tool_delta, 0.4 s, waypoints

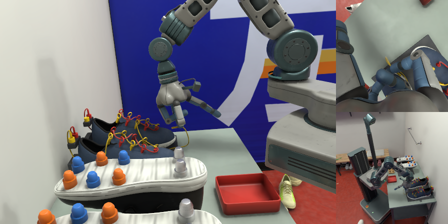R 21 345 767, 18 98 -12, -98 17 -13, 83, tips 0 -126 136, 7 0 132, 0 -23 98, -7 0 132. Base. Camera 433, -2 34 94, 100 7 0

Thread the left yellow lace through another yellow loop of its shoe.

R507588431491522565501t500500500i495500496m500500500r505500496 B500500500
